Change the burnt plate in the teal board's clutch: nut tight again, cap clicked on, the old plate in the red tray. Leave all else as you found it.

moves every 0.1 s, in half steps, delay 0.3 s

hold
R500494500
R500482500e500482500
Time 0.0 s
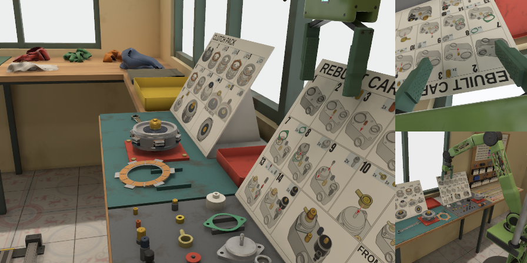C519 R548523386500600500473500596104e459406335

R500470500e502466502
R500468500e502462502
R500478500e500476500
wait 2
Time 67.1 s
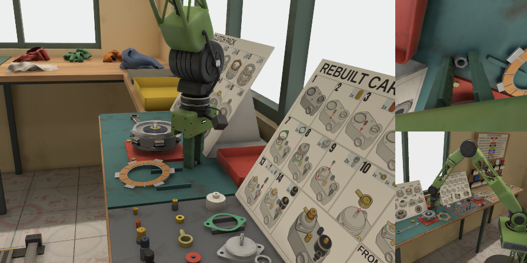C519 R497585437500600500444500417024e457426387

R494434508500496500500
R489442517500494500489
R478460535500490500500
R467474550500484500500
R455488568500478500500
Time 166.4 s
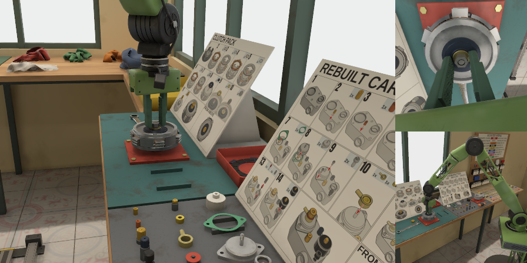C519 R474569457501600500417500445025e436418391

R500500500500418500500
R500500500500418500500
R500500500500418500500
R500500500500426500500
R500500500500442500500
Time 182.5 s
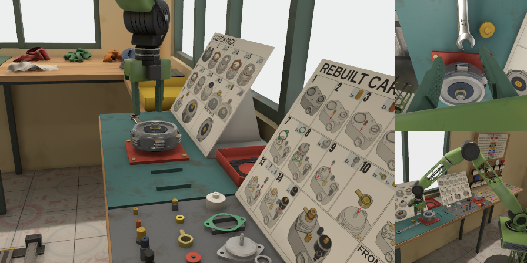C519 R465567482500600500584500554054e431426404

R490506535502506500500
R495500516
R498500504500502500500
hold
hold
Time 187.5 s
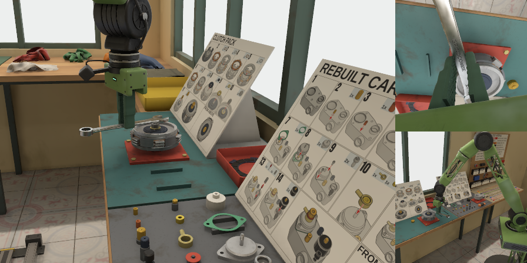C519 R459565438500600500434500575016e428407379

R502522494500490500500
R502518506
R505512518
R507504524
R507498524
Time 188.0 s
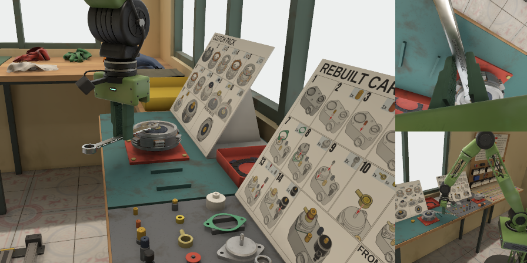C519 R460568429500600500415500552016e430406376

R505498518
R503500512
hold
hold
R500500504
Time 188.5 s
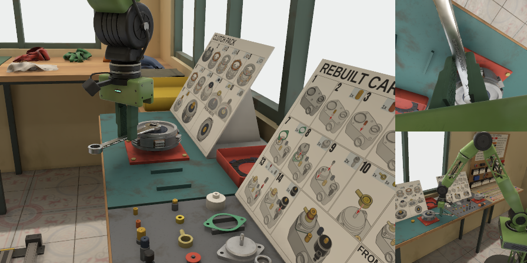C519 R461569434500600500415500552016e431408379

R502500508
R503500512
R503498512500500500500
R497498510500508500500
R489498511500518500500
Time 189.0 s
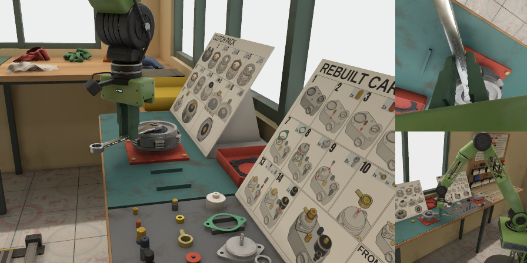C519 R462569435500600500415500552016e431409380

R477500521502536500500
R468498532502552500500
R464498542502562502500
R467498550502568502500
R473498557502574502500
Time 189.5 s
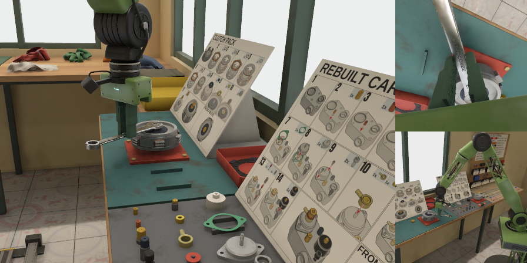C519 R459569438501600499423501564016e429409382

R479500563504576500500
R487500567504576500500
R495500566504576500500
R507500566504576500500
R515500565504576500500
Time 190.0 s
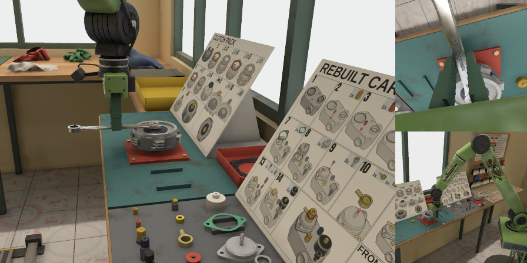C519 R451569450500600498478502598016e424412389

R521500559504570500500
R525500549504562498500
R522500535504544498500
R517500523504528498500
R511498513504514498500
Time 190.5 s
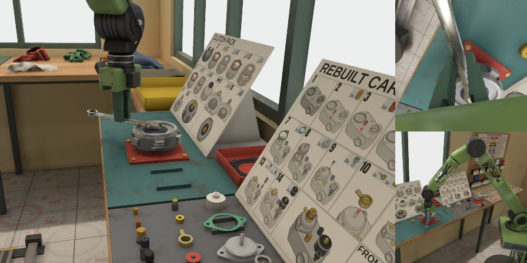C519 R452569466499600498546502589016e424419397

R509498510504508498500
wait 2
R504500506504502498500
R500500502504496498500
R498500498502490498500
R496498496502486500500
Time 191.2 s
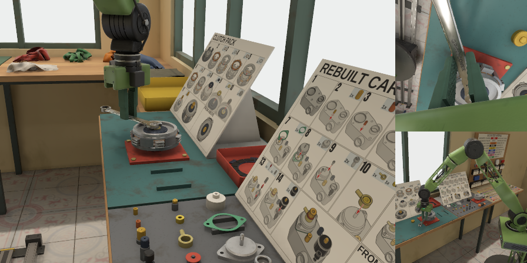C519 R455569470499600499563501577016e426421399

R488498499
R480498505
R469500512
R465498514
R473492511
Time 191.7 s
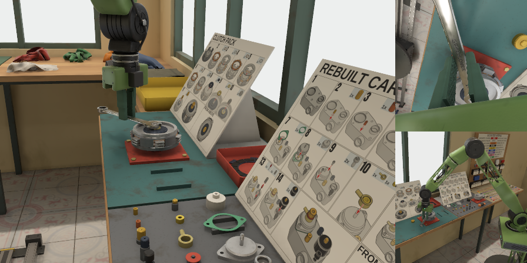C519 R454569470500600500558500581016e425420398

R488486509500500500500
R501486514500506500500
R509490526500514500500
R520494545500526500500
R527498561500534500500
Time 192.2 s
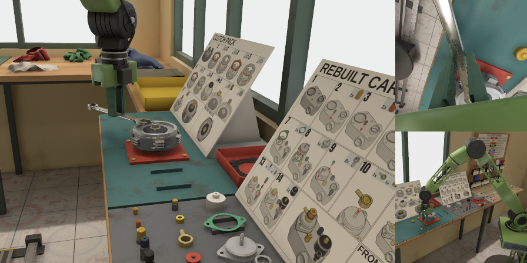C519 R447568472500600500558500582016e420419399

R534500576500542500500
R536502582500546500500
R534512572502540500500
R527526557502532498500
R520544541502524498500
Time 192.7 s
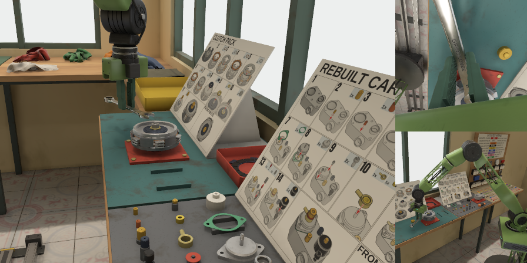C519 R452566486500600500577501564016e423425406

R512558529500516500500
R507564514
R502560504502502500500
R500544500
R500526498
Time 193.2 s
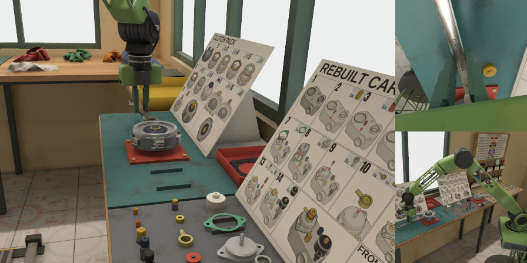C519 R459575500500600500591500541016e428438417

R500512498
hold
hold
hold
R500500500500500500510
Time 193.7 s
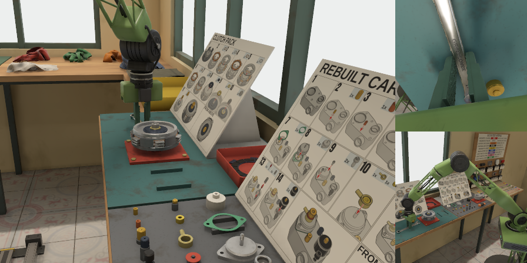C519 R459585500500600500592500540016e429444421

R500500500500500500507
hold
hold
R500494500
R500482500
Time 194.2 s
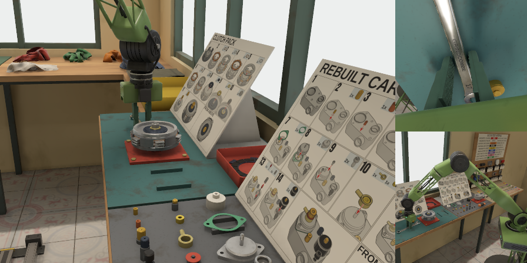C519 R459586500500600500592500540024e429444421

R504470498500490500500
R510466495500478500500
R517474489500460500513
R525486483500440500500
R531494480500426500500
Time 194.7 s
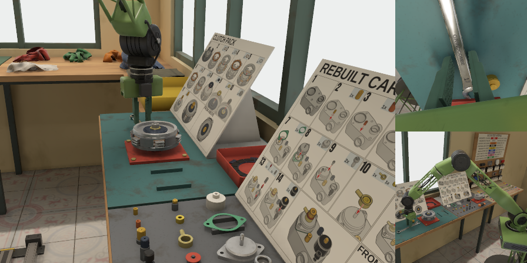C519 R459581500500600500589500545024e429442419

R531496480500422500500
R531496478500422500500
R533498478500422500500
R533498478498424500500
R531498480498426500500
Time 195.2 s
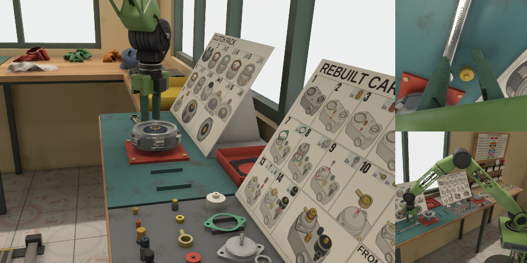C519 R467578496500600500548500588037e432439415

R527498483500434500500
R519500487500452500500
R512500493500472500500
R506500498500488500500
hold
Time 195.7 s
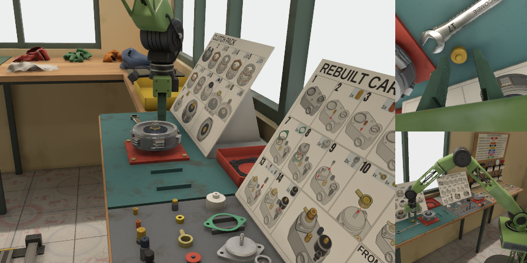C519 R475577490500600500485500599037e438438412

hold
R498506500
R498514500
R500526498
R500532498
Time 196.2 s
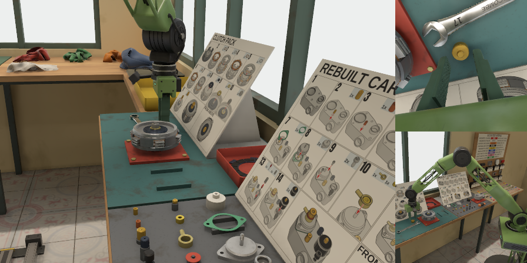C519 R476577490500600500476500597037e439438411

R500526500
R498516500
R500508500
R500506500
hold
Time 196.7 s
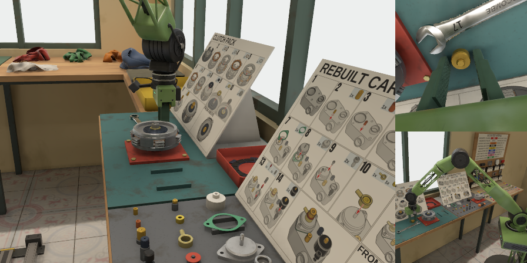C519 R476584490500600500476500597037e440441414

R500502500500502500463
R500500500
hold
hold
hold
